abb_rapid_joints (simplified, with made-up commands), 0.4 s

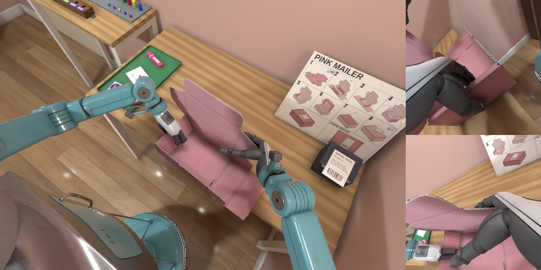R joints 53 60 -53 113 81 -40 88, 508 -141 1008, -3 94 -34, 87 -14 -47, 96, tips 15 -13 123, 21 106 124, 4 106 126. L joints 49 25 -47 86 75 -78 -54, 473 82 838, 0 0 -100, 6 100 0, 35, tips 15 -23 124, 21 -72 125, 4 -74 125. Torso joints 304. Base. Camera 240 -197 1553, 38 24 -89, 57 -82 2
T_ROB_R: MoveAbsJ [52.8,60.1,-52.5,112.7,81.1,-39.6,88.4], v10, fine, tool0;
T_ROB_R: g_MoveTo 96.0;
T_ROB_R: Set_thumb [15.0,-12.5,122.8];
T_ROB_R: Set_index [21.0,105.9,123.8];
T_ROB_R: Set_middle [4.2,106.1,125.8];
T_ROB_L: MoveAbsJ [48.8,24.7,-46.6,85.8,74.8,-78.0,-54.2], v10, fine, tool0;
T_ROB_L: g_MoveTo 34.8;
T_ROB_L: Set_thumb [15.5,-23.1,123.6];
T_ROB_L: Set_index [21.4,-72.2,125.0];
T_ROB_L: Set_middle [4.4,-73.5,125.0];
Set_torso [303.9];
Set_base [0.0,0.0,0.0];

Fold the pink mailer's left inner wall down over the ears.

T_ROB_R: MoveAbsJ [52.8,60.1,-52.5,112.6,81.2,-39.5,88.3], v10, fine, tool0;
T_ROB_R: Set_thumb [15.2,-11.5,123.6];
T_ROB_R: Set_index [21.0,106.7,123.8];
T_ROB_R: Set_middle [4.2,106.1,124.8];
T_ROB_L: MoveAbsJ [50.7,22.7,-49.7,83.3,70.4,-78.8,-52.8], v40, fine, tool0;
T_ROB_L: g_MoveTo 27.9;
T_ROB_L: Set_thumb [15.4,-27.7,123.2];
T_ROB_L: Set_index [21.4,-67.4,125.1];
T_ROB_L: Set_middle [4.4,-69.8,125.0];
Set_base [0.0,0.1,0.0];
